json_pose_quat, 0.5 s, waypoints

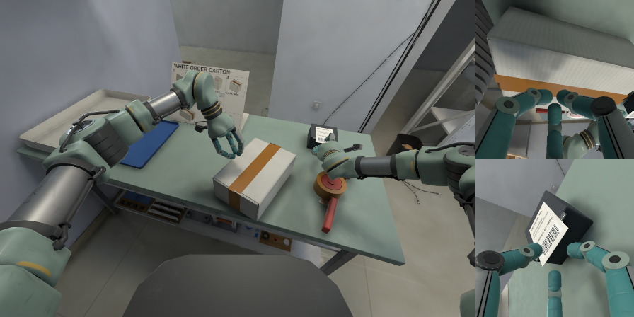R 701 -375 89, 87 -26 -42, -40 12 -91, 36, tips 0 -26 146, 22 13 147, -23 13 146. L 569 8 178, -16 -41 -90, 97 9 -22, 7, tips 0 11 147, 11 -6 146, -10 -6 146. Base. Head 0 46. Camera 108 -2 628, 69 0 -72, 0 -100 0
{"right": {"position": [0.701, -0.375, 0.089], "rotation": [0.321, -0.501, 0.677, -0.432], "gripper": 0.036, "thumb": [0.000, -0.026, 0.146], "index": [0.022, 0.013, 0.147], "middle": [-0.023, 0.013, 0.146]}, "left": {"position": [0.569, 0.008, 0.178], "rotation": [0.075, 0.639, 0.735, -0.215], "gripper": 0.007, "thumb": [0.000, 0.011, 0.147], "index": [0.011, -0.006, 0.146], "middle": [-0.010, -0.006, 0.146]}, "base": [0.000, 0.000, 0.000], "head": [-0.001, 0.800]}

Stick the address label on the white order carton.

{"right": {"position": [0.734, -0.384, 0.074], "rotation": [0.321, -0.502, 0.677, -0.432], "gripper": 0.027, "thumb": [0.000, -0.022, 0.146], "index": [0.018, 0.011, 0.147], "middle": [-0.019, 0.011, 0.146]}, "left": {"position": [0.568, 0.008, 0.179], "gripper": 0.008, "thumb": [0.000, 0.012, 0.147]}, "head": [0.002, 0.800]}
